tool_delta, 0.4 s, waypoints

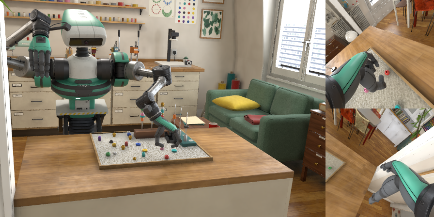R -437 206 1274, 0 100 0, 30 0 -95, 96, tips 15 -12 123, 21 106 124, 4 106 125, -13 107 122, -28 104 102. L 45 511 1316, -1 99 -17, -100 0 2, 16, tips 17 -25 107, 17 -69 108, 6 -43 74, -10 -40 66, -21 -39 59. Base. Camera 563, 1 25 97, 100 -5 0

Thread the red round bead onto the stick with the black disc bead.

R501499500500500500500 L506501535502500495499t500498499i500502500m500500500r500500500l500500500 B500500500
